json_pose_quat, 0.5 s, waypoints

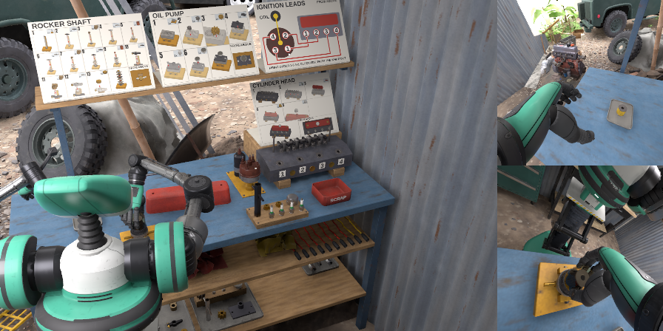R 487 -68 106, 0 2 -100, -96 29 1, 47, tips 14 16 124, 21 77 126, 4 78 125, -13 70 122, -27 72 109. L 482 228 263, 40 -26 -88, -55 -83 -1, 76, tips 15 -1 124, 21 -92 126, 4 -92 125, -12 -93 122, -27 -93 108. Base. Camera -976 -265 1186, 85 -13 -51, -15 -99 0
{"right": {"position": [0.487, -0.068, 0.106], "rotation": [0.004, -0.595, 0.804, 0.007], "gripper": 0.047, "thumb": [0.014, 0.016, 0.124], "index": [0.021, 0.077, 0.126], "middle": [0.004, 0.078, 0.125], "ring": [-0.013, 0.070, 0.122], "little": [-0.027, 0.072, 0.109]}, "left": {"position": [0.482, 0.228, 0.263], "rotation": [0.068, 0.928, -0.280, 0.234], "gripper": 0.076, "thumb": [0.015, -0.001, 0.124], "index": [0.021, -0.092, 0.126], "middle": [0.004, -0.092, 0.125], "ring": [-0.012, -0.093, 0.122], "little": [-0.027, -0.093, 0.108]}, "base": [0.000, 0.000, 0.000]}

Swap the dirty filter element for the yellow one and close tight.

{"right": {"position": [0.488, -0.069, 0.106], "rotation": [-0.002, -0.742, 0.670, 0.003], "gripper": 0.032, "thumb": [0.016, 0.054, 0.112], "index": [0.020, 0.053, 0.120], "middle": [0.004, 0.063, 0.121], "ring": [-0.012, 0.067, 0.121]}, "left": {"thumb": [0.015, -0.002, 0.124], "index": [0.021, -0.092, 0.125], "middle": [0.004, -0.093, 0.125], "ring": [-0.013, -0.093, 0.122], "little": [-0.027, -0.094, 0.108]}}
